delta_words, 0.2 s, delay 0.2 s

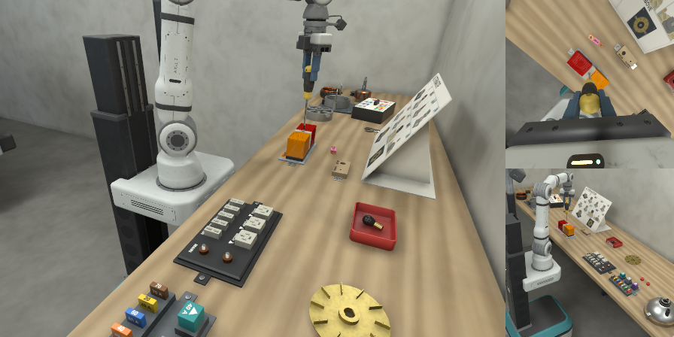R 182 163 944, 1 100 0, 44 -1 -90, 31. Base. Camera 423, 2 46 89, 100 -3 0

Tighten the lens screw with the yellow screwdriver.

R away 1 ccw 55 close 31 B500500500
